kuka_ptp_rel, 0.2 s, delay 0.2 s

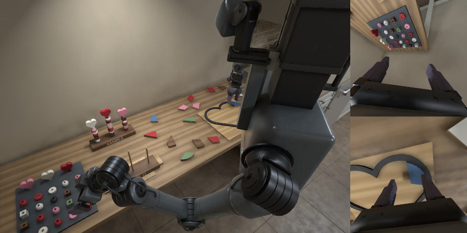R joints 63 118 -100 99 -55 7 -65, 123 -688 61, 0 0 -100, -67 -74 0, 62. L joints 28 -5 18 121 -24 -103 21, 578 332 298, 70 11 -71, -27 95 -12, 94. Torso joints 548. Base. Camera 178 566 903, 22 -74 -64, -96 -28 -1

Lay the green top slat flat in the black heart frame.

R: PTP_REL {A1 1.24, A2 -3.06, A3 2.05, A4 7.12, A5 -3.10, A6 -4.48, A7 15.69}
L: PTP_REL {A1 0.29, A2 -0.04, A3 0.01, A4 0.04, A5 0.03, A6 -0.34, A7 -0.09}
SET_torso({t1 -2.2})
